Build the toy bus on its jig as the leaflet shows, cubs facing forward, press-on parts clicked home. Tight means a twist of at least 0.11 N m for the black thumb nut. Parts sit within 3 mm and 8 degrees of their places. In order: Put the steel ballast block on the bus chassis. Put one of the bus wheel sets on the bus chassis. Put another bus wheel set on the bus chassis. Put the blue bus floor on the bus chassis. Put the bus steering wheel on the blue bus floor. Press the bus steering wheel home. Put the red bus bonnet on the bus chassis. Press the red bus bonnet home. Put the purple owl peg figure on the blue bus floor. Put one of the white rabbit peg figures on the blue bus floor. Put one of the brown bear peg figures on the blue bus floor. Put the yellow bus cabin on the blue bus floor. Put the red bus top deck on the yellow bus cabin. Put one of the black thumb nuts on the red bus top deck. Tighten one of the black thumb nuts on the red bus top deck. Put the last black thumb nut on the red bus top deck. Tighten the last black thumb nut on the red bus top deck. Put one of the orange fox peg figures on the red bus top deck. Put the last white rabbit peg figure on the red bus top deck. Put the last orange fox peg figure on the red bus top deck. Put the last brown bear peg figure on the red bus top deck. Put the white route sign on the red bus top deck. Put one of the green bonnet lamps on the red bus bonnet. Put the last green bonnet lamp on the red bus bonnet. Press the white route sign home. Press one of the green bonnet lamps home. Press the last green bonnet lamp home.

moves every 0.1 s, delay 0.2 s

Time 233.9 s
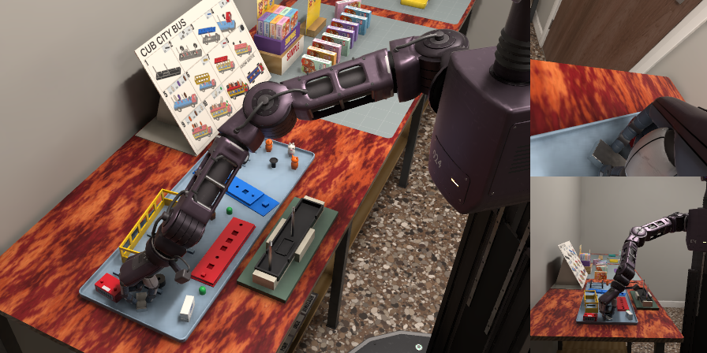C541 R441743434500600500401500484006t513526604i513553605m506537560r492534553l483533548e503660480

R540478517500462500500r500500498l500500498e502474557
R543481519500458500500e506478553
R541485517500460499500m500500497r500500498l500500498e508480542
R536488514500464499500e506480528
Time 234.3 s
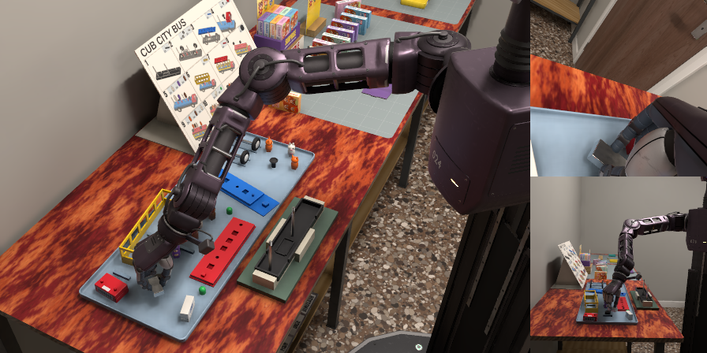C541 R453734439499600500415499448006t512526604i513553605m506537557r492533551l482533546e503650500

R530489510500470499500e505480519
R521493507500479500500t502514496m500501498r500501498l500501499e504488513
R515494505500486500500
R514495504500487500500
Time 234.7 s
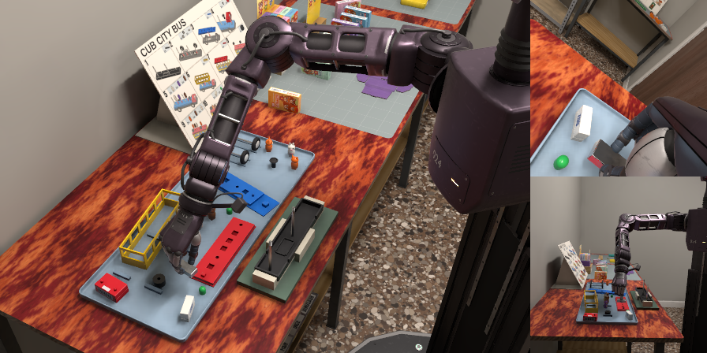C541 R465730444500600500447500415006t512526604i513553605m506537554r492533549l482533544e506644508

R517494505500484500500
R522493508500479500500
R527491511500474500500r500501499l500501499
R533488514500466500500
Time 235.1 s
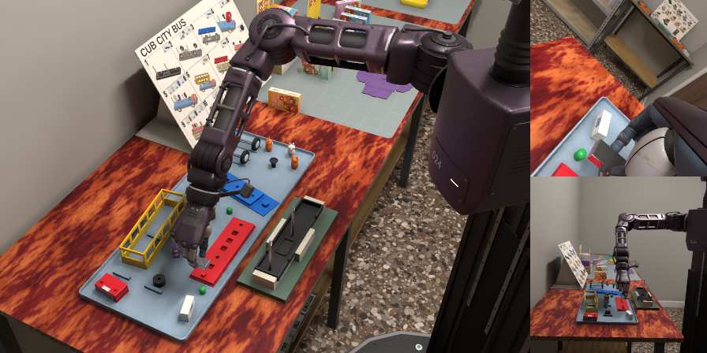C541 R471728447500600500464500407007t513526604i513553605m506538553r492534548l482534543e509646515

R539486516500460500500
R542485517500457500500
R543486517500457500500r499501500
R542486517501457500500e505495508
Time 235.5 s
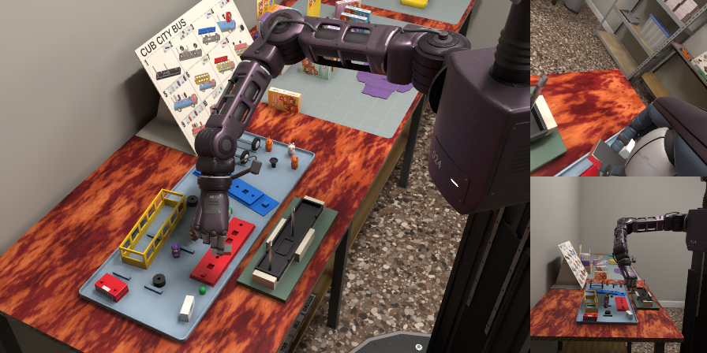C541 R484723453499600500510500400007t513526604i513553605m506538553r492535547l482535542e514651525

R542488518501457500500e502493504
R542491518501457499500e500494501
R540501516501459499500
R532519513501467500500
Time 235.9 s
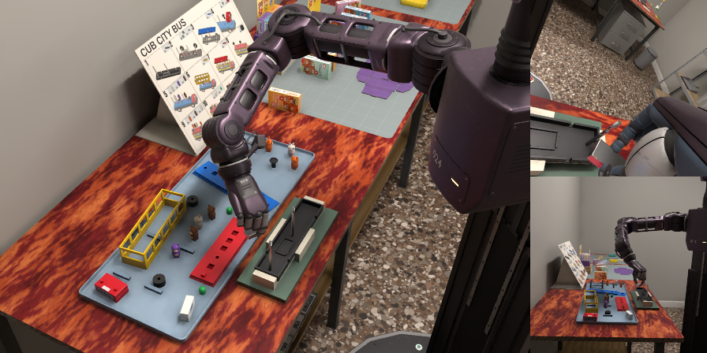C541 R500718460499600499563500422007t513526604i513553605m506538553r491536547l482535542e516649528

R522536509501477500500
R512541505501488500500
R504533501
R501518499
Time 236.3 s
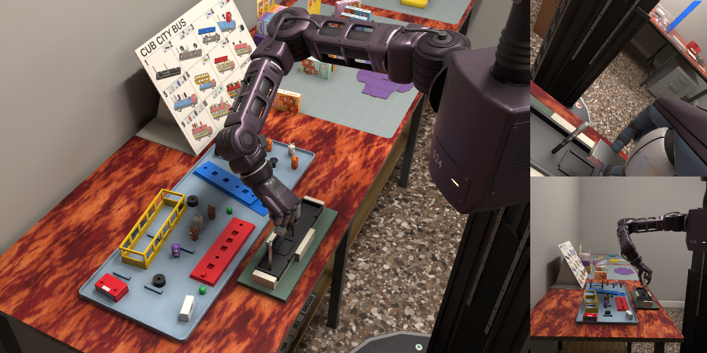C541 R512727465500600500589500454007t513526604i513553605m506538553r491536547l482535542e515654525

R501505499500500500500
hold
hold
R500502500
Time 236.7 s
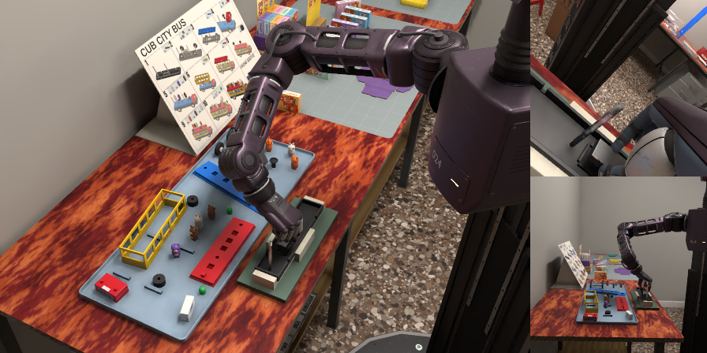C541 R512733465500600500589500455007t513526604i513553605m506538553r491536547l482535542e515657523

R500504500
R500506499
R500506499500499500500
R500506499
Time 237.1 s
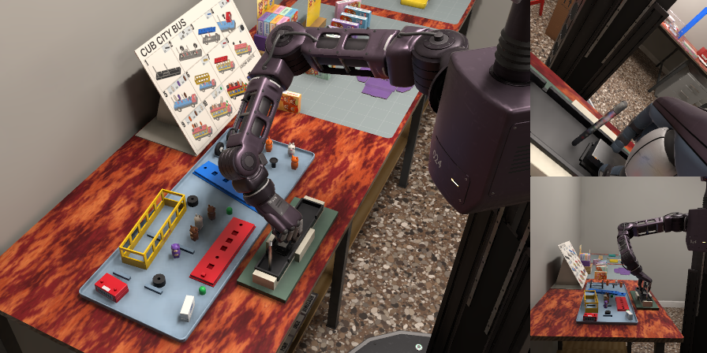C541 R512735465500600500589500455007t513526604i513553605m506538553r491536547l482535542e515658523

R501505500e499501498
Re499498499
hold
hold
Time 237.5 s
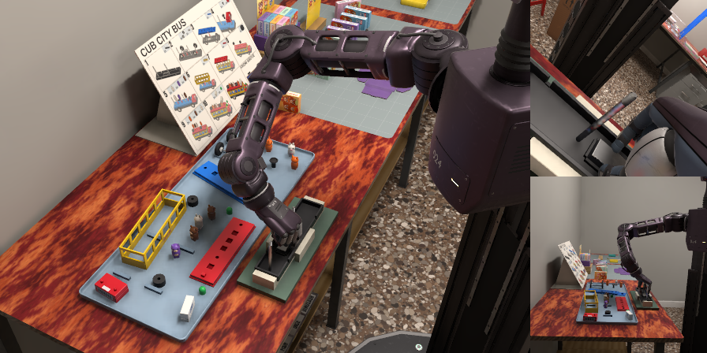C541 R512737465500600500590500456007t513526604i513553605m506538553r491536547l482535542e515658522

R501500499
hold
Rt501507498i501493498
Rt500501500i500500501
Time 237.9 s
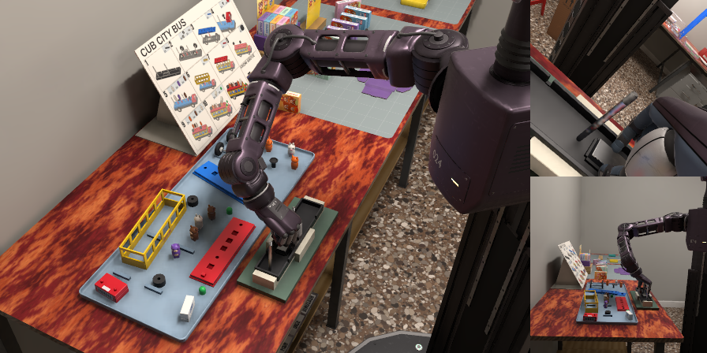C541 R512737465500600500590500456007t513526604i513553605m506538553r491536547l482535542e514658522

Rt500498500i500502500
Rt500497500i500502500
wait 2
Ri500502500
hold
R500494500500502500500t500498500i500503500
R498484502500504500500
R492477509500513500500t500498500
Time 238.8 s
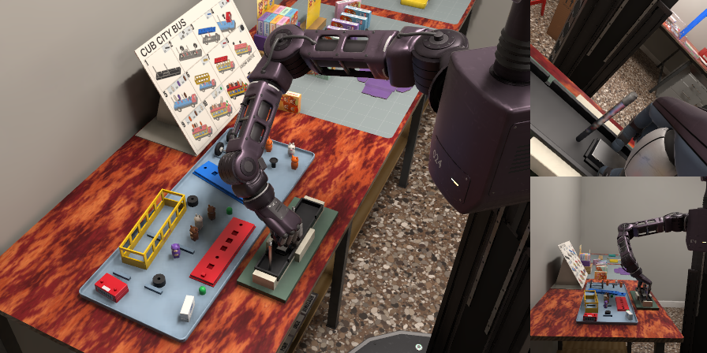C541 R512737465500600500589500455011t513523604i513555605m506538553r491536547l482535542e514658522

R485478519500526500500m500499504r500499503l500499501
R479485527500537500500m500498506l500498504
R476492530500542500500m500499507r500498504l500499503
R476497530500542500500m499500505r500499504l501499505e526490528
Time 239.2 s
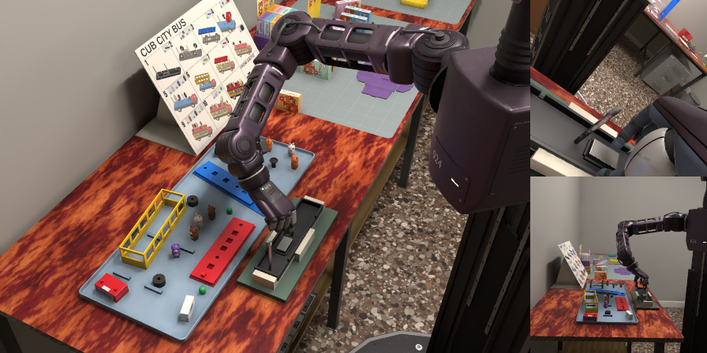C541 R506729471500600500572500430013t513522604i513557605m506537556r491535549l482534544e521653532

R476499529500542500500m499501504r500499504
R477500526500539501500m500500502r500500504l501500503
R480500524500534501500r500500502
R486500517500525500500m500500501l500500501
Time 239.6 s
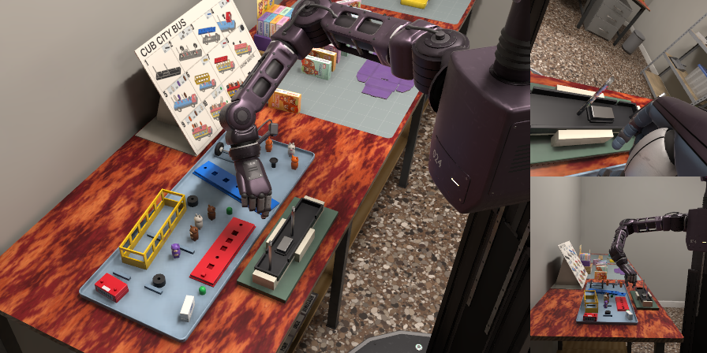C541 R497728483500600499523499403013t513521604i513558605m505536562r491534554l482533549e531650542

R494500508
R499500501501503500500
hold
hold
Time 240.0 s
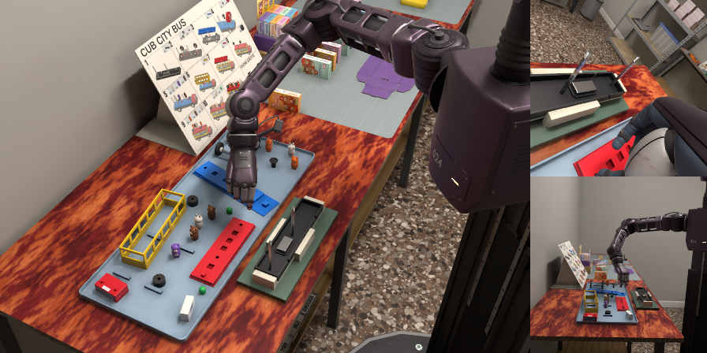C541 R493728488500600500501500400013t513521604i513558605m505536562r491534555l482533550e534650545

B499500500
B491497500
B477491500
B462485500
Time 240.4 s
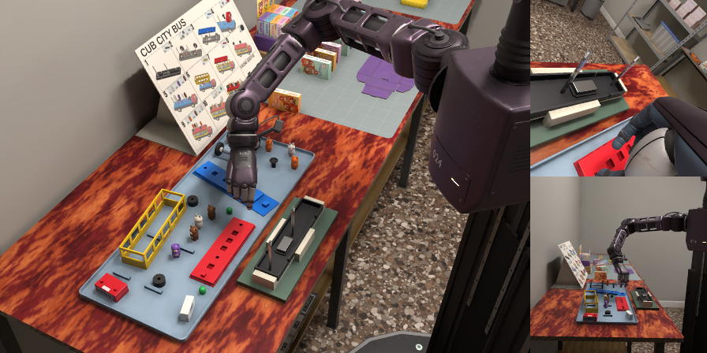C541 R493728488500600500501500400013t513521604i513558605m505536562r491534555l482533550e535650546

B453482500
B451482500
B457484501
R498500497500500500500 B470489501
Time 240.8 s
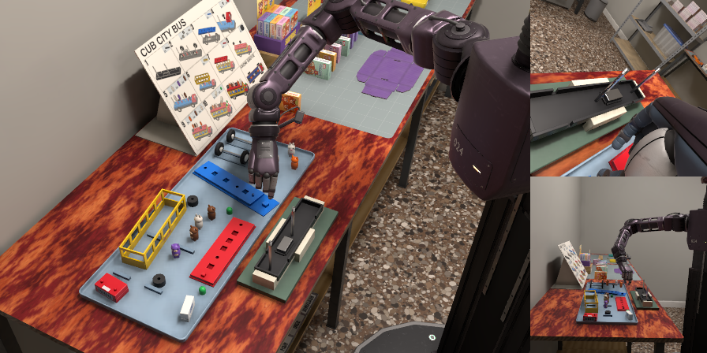C541 R509728500500600500501500400013t513521604i513558605m505536562r491534555l482533550e551649557

B487495500
hold
hold
hold
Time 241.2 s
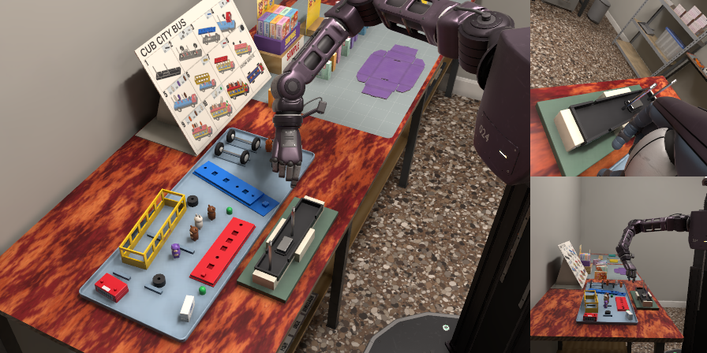C541 R516728504500600500501500400013t513521604i513558605m505536562r491534555l482533550e557650561

hold
hold
hold
hold
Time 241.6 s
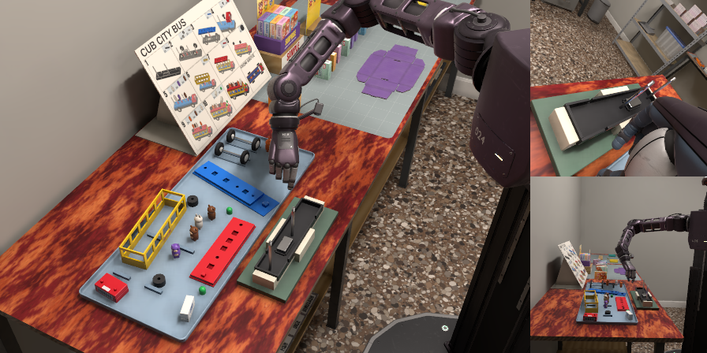C541 R515728504500600500501500400013t513521604i513558605m505536562r491534555l482533550e557650561

R500500498
hold
hold
hold
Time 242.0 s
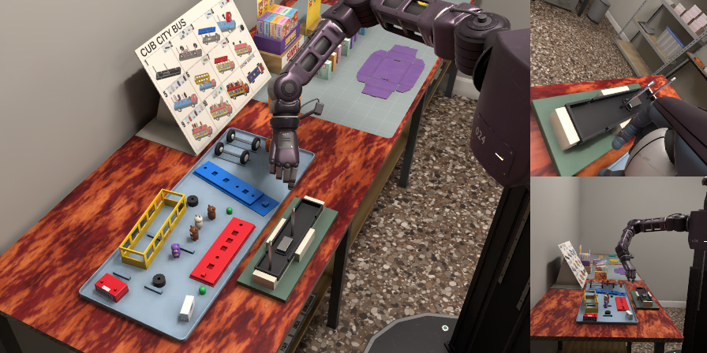C541 R515728504500600500501500400013t513521604i513558605m505536562r491534555l482533550e557650561

Rt500496501i500504501m500500503
Rt500487502i500514502m499504519
Rt500476501i503522501m498524537
Rt500474498i506525498m499544537
Rt500481497m501547522
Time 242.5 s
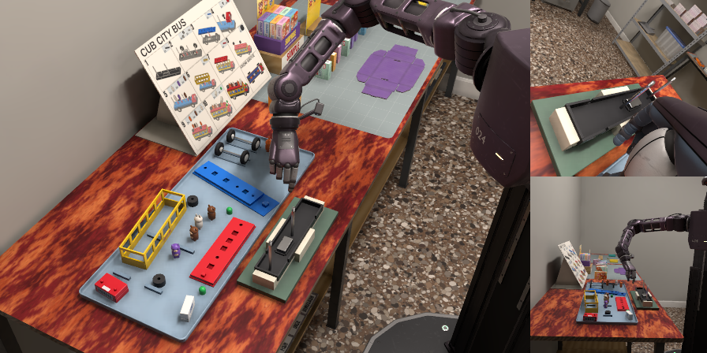C541 R515728504500600500501500400035t513509606i514572607m504541584r491534555l482533550e557650561

Ri504509498m502531506
Rm501514500
hold
Rt500499500
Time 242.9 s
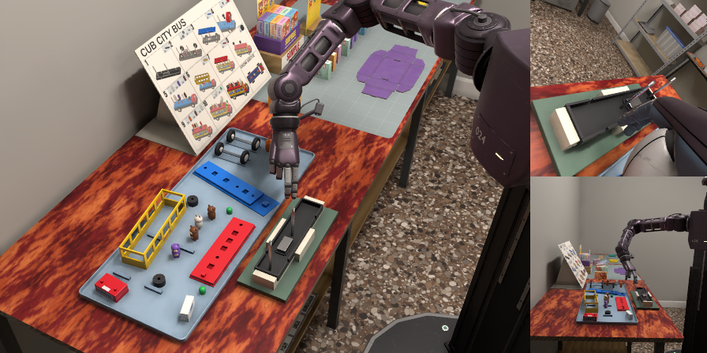C541 R515728504500600500501500400080t513491604i519589604m505586606r491534555l482533550e557650561

R500499500500502500500
R495495506500510500500
R489491514500520500500
R482492522500531500500
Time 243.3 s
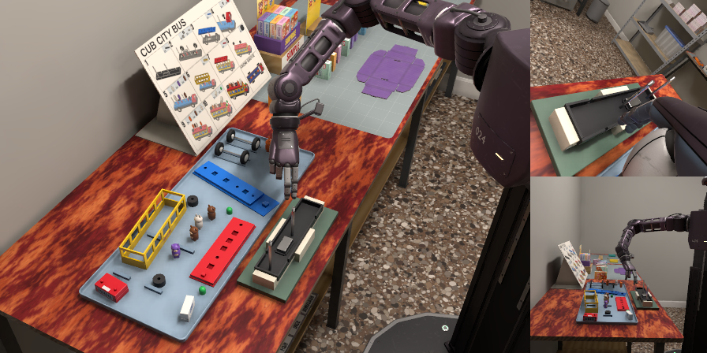C541 R515728504500600500497500400080t513489603i520589604m505589606r491534555l482533550e558649562

R479497526500537500500
R477501528500540500500
R478503527500539500500
R481502523500534501500
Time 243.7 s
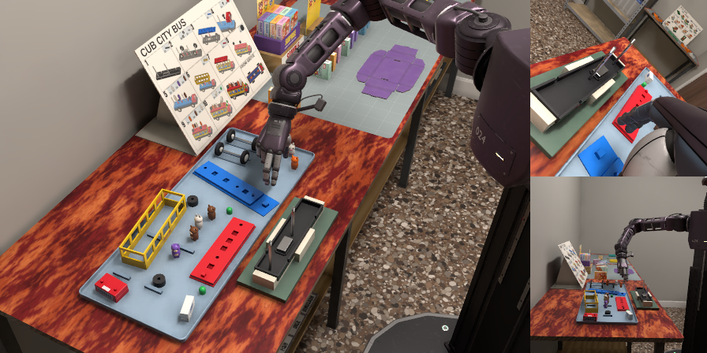C541 R507726515500600500452500412080t513489603i520589604m505589606r491534555l482533550e563647565

R485502518500527501500
R488502514500521500500
R489502513500520500500
R489502513501519500500
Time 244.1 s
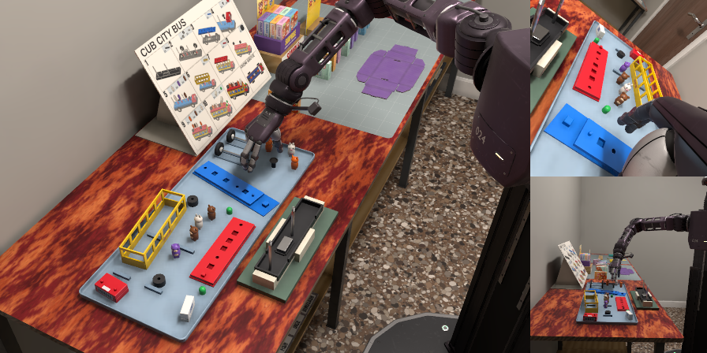C541 R500727523499600499422499437080t513489603i520589604m505589606r491534555l482533550e565647566

R490502513501519500500
R489502513500520500500
R487502514500523500500
R484503520500530500500
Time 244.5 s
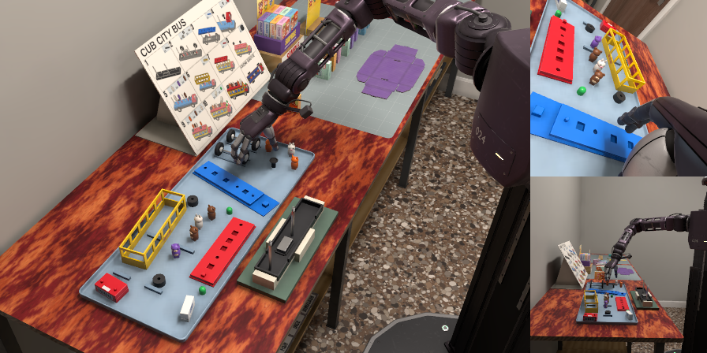C541 R495728528500600500408500460080t513489603i520589604m505589606r491534555l482533550e565647566

R480504525500536500500e490504494
R477504528500540501500e485504491
R476504527501540501500e482506488
R479503525501537500500
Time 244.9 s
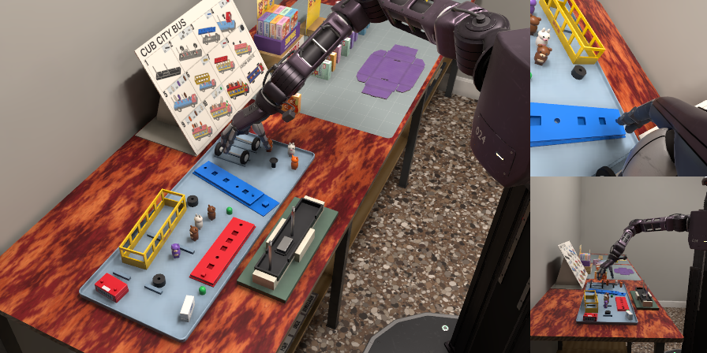C541 R488730538500600500400500504080t513489603i520589604m505589606r491534555l482533550e561649564

R483503520500531500500
R490501512500519500500
hold
R500499500
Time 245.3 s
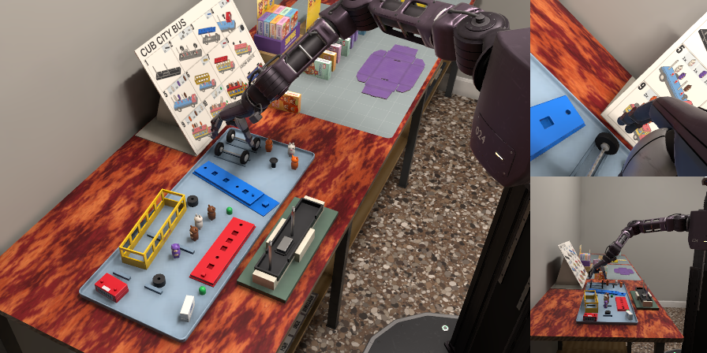C541 R481731546500600500409500542080t513489603i520589604m505589606r491534555l482533550e556651560

hold
hold
R501513499
R501525500
R502528500
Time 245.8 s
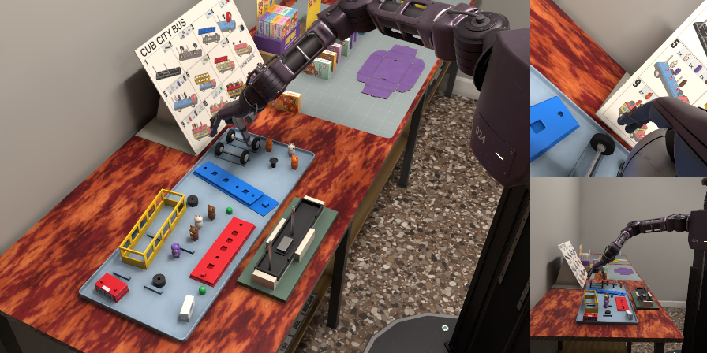C541 R481731546500600500411500545080t513489603i520589604m505589606r491534555l482533550e555652559

R501520500501501501500
R501511499
hold
hold
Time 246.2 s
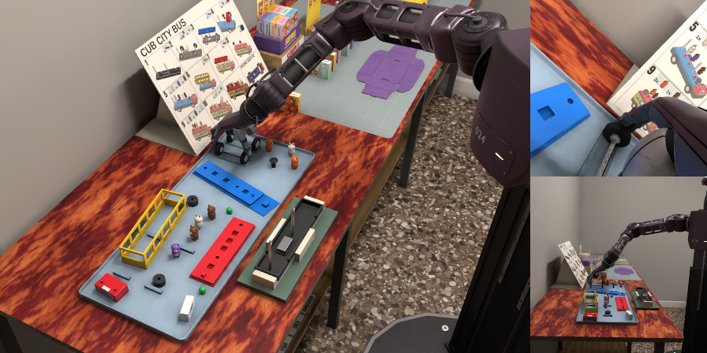C541 R481741546499600501411499545080t513489603i520589604m505589606r491534555l482533550e553657556

hold
Rm500496499
hold
Rm500495500
Rm500494500
Rt500504501i500498501m500498501
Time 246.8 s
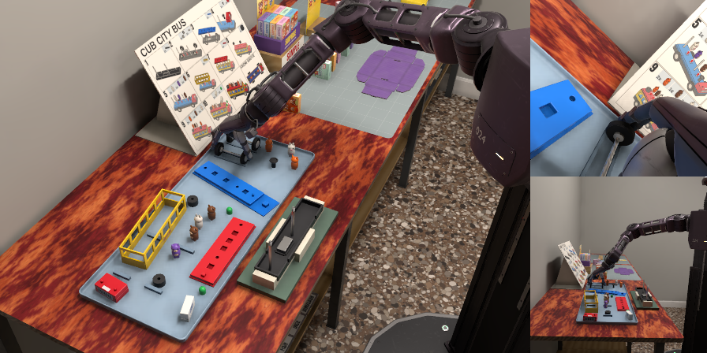C541 R481741546499600501411499546080t512488603i520590604m505585605r491534555l482533550e552657556

Rt500509503i500496502m500497501r500500499l500500499
Rt500514504i500494502m500495501r500500497l501500498
Rt500513503i500494502m500493500
R501495498l501500498
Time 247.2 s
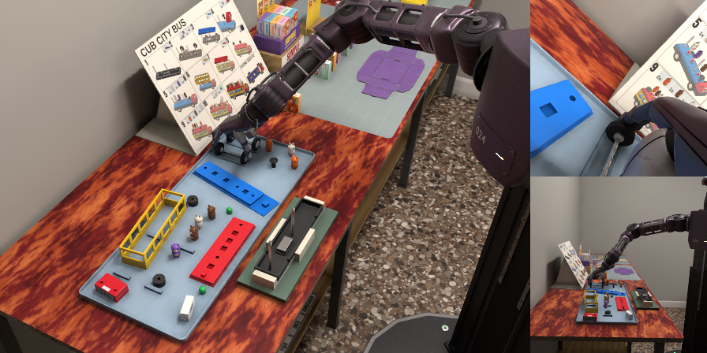C541 R481741546499600501411499545080t512490603i520589604m505585605r491534554l482533549e552657556

R500487494i499494502r500500498l501500498
R500482480t500511503i499496501m501494500r500500498
R501481461r500500498l500500498
R503485447e486497489
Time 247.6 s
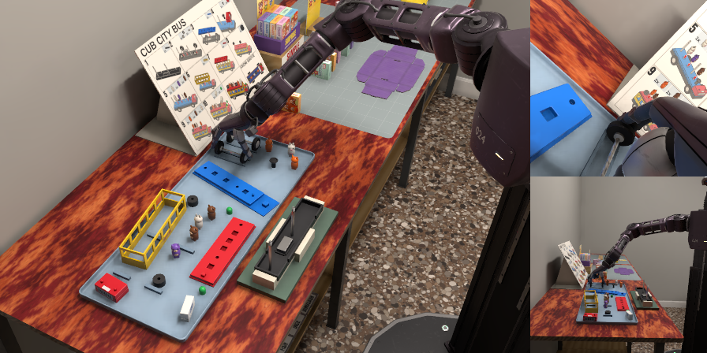C541 R481738544499600501411499546080t513490603i520589604m505585605r492534551l483533546e553655557

R502489442t500509503i499497501m501496500r500501498l500501499
R503492441
R505494441499500499500
R508494442t500510502i499497501m500495500r500501500
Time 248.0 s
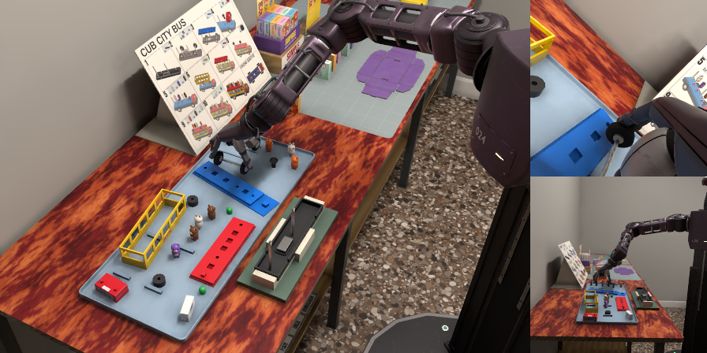C541 R481733525499600501411498546080t513490603i520588605m505584605r492534550l482533545e549655553

R511493443e481506475
R514493444t499511502i500496501m500494500r500501499l500501499e481503474
R517493443e479500470
R521494445e478494467
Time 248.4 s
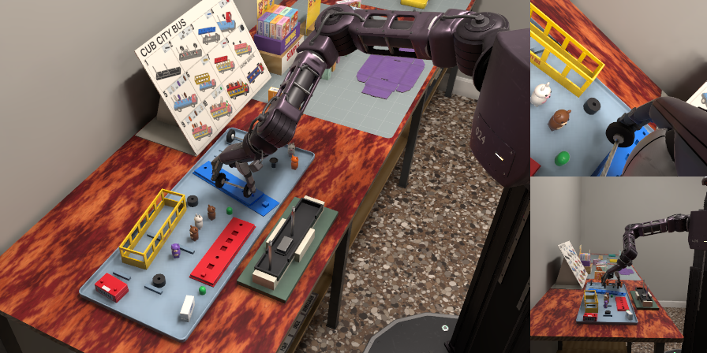C541 R485731502500600500411500546080t513492604i520588605m505584605r492535549l482534545e541658544

R525494445t500511503i499496501m500494500r500501498l500500499e476486462
R527493447e474475454
R529493449e475468446
R530494451e479466440
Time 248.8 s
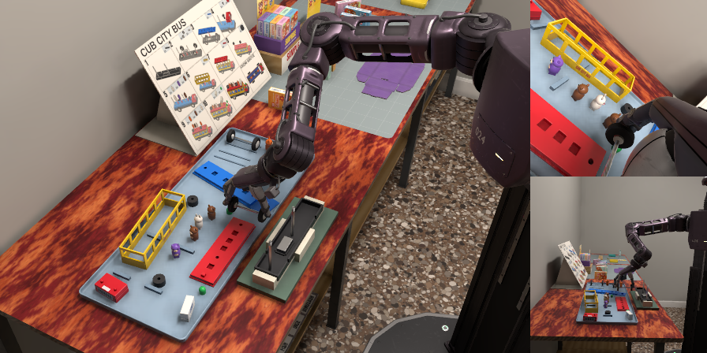C541 R494728478499600500411500545080t512489603i520587605m505583605r492536547l482535543e530653526

R531495452e486473438
R526502459e492482444
R518511472e497495458
R509515486t501514504i499497501e499501476
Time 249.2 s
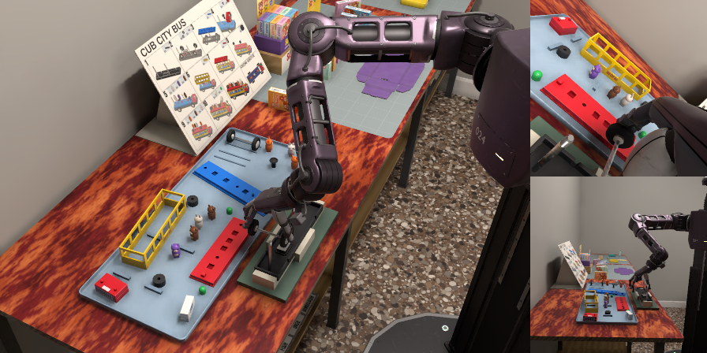C541 R505727460499600500411499545080t512489603i520587605m505583605r492536547l482535543e523642503

R503508495e500501490
hold
hold
R502500500
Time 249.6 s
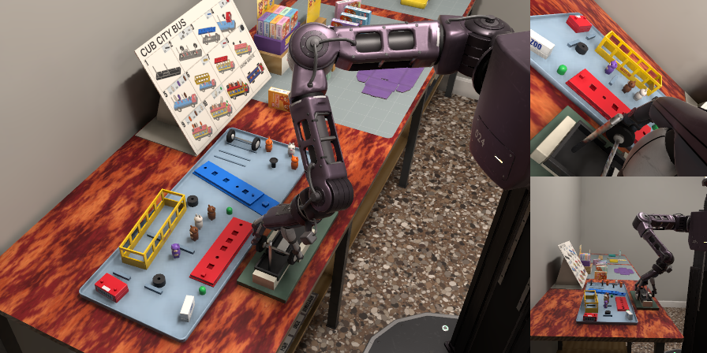C541 R507731456500600500411500546080t513491604i520588605m505584605r492536547l482535543e523643496

hold
R501502499
R501504499500499501500
R501506499
R500505499
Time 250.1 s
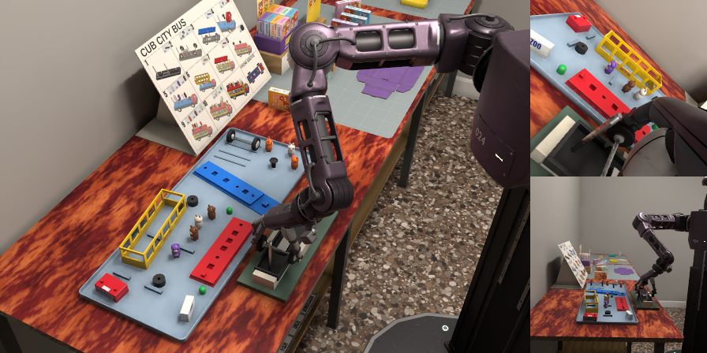C541 R508732456500600500411500545080t513491604i520588605m505584605r492536547l482535543e523644496

R500505499
R501505499
R501506499t499512503
R501506499500499501500
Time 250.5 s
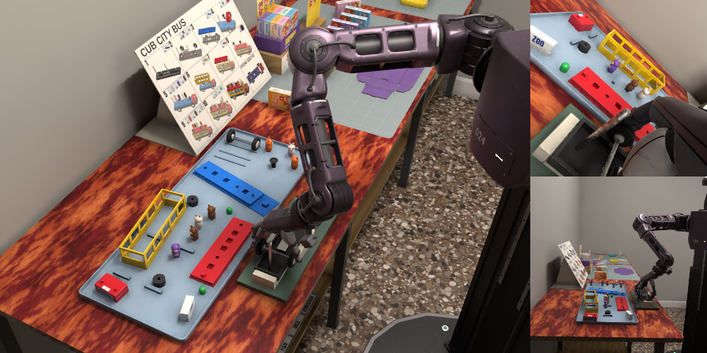C541 R507734456499600500411499545080t513491604i520588605m505584605r492536547l482535543e523646495

R501507499
R501507499
hold
hold
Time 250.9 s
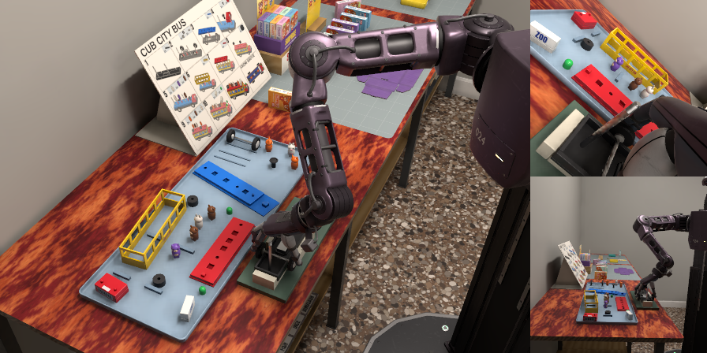C541 R507736456498600500410498544080t512491604i520588605m505584605r492536547l482535543e523647495

hold
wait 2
Rt499498499i501502499m500506499
Rt499496498
Rt499496498i502502499
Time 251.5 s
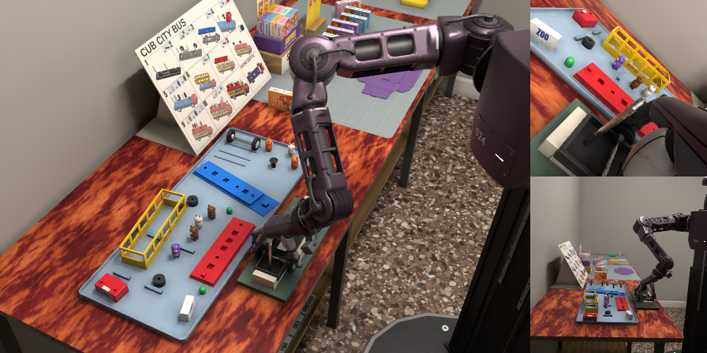C541 R507737456498600500410498544080t512491604i520588605m505585605r492536547l482535543e524648495

Rt501502501m500506499
Rt500501501m500505499
Rt500502501i499503499m500504499
Rt501502501i498503499m500503500
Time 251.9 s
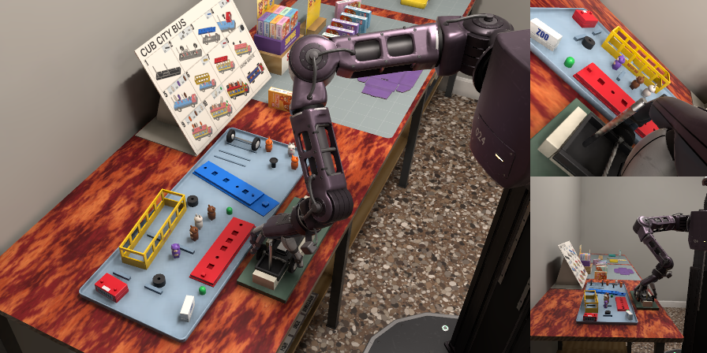C541 R507737456498600500410498544080t512488603i522588605m505593604r492536547l482535543e524648495

Rt502501500i497503499
Rt501502500i499502499m500502500
Rt499501500i501502499m500502500
Ri501502499
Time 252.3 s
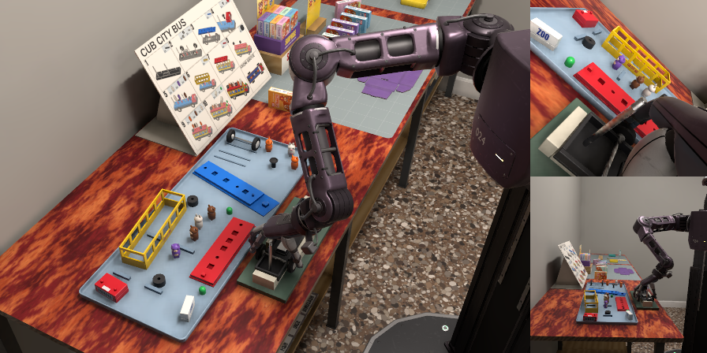C541 R507737456498600500410498544080t513490603i519591603m505596603r492536547l482535543e524648495

Rt499501501m500502500
Rt499500500m500502500
R501497500t500502501
R501492500
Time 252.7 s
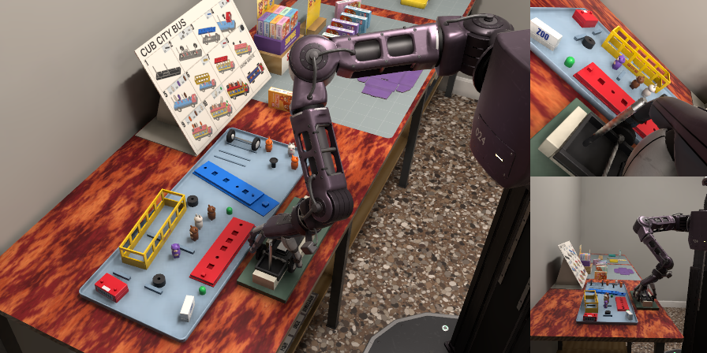C541 R507737456498600500410498544080t512490603i520591604m505599603r492536547l482535543e524648495

R501486499
R501481499t500499499e499484502
R501483499t499494498m499501500
Rt499493497i499502499
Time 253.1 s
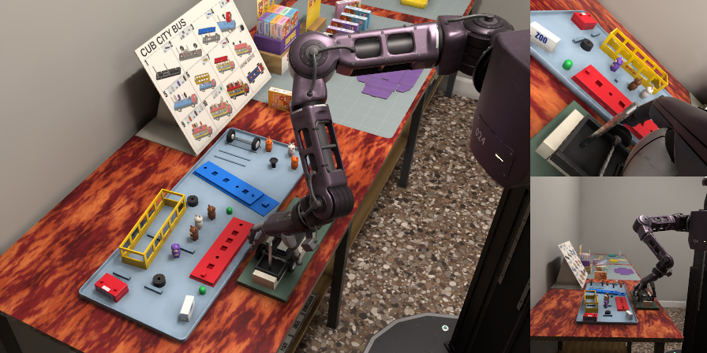C541 R507734456498600500410498544080t512492604i520591604m505600603r492536547l482535543e523645496

R501497500
Rt499496499
hold
R500499501t502505502i501499500m501489502r500498506l500498505
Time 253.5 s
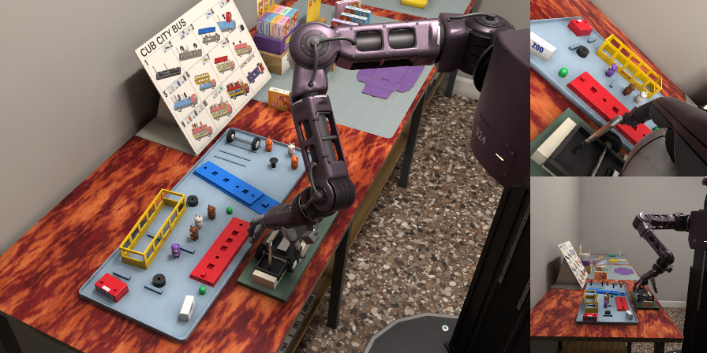C541 R507731456498600500410498544080t511485601i519590604m504601603r492536547l482535543e523643496

R496494511
R490489524i501500500m501491501
R484490538
R480495547500500499500r500500502l501500501e505488541
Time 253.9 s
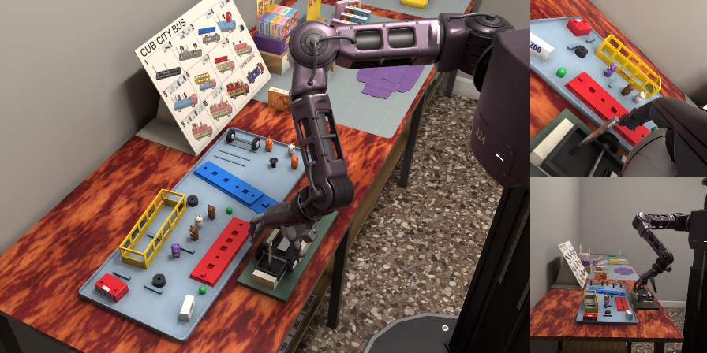C541 R507730458498600500410498544080t512487602i519587605m505593605r492534551l482533547e523642498

R478499552l501500501
R478500552l501500501e512502551
R479501553r500500502l500500501e516512557
R481502555501501500500l500500501
